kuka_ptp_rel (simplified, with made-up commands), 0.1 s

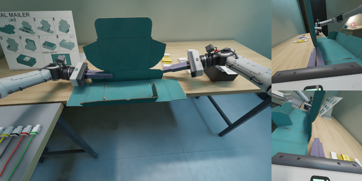R joints 75 40 -77 53 -34 68 -99, 633 -149 823, 17 90 -39, 97 -8 23, 0. L joints 77 46 -98 61 1 67 -110, 577 139 827, 10 -99 -13, -99 -10 -3, 2. Torso joints 188. Base. Head 1 46. Camera 150 1 1159, 70 1 -72, 2 -100 0

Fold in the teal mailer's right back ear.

R: PTP_REL {A1 -0.19, A2 0.70, A3 -1.33, A4 3.38, A5 1.29, A6 -3.97, A7 -0.45}
L: GRIP(0.0)
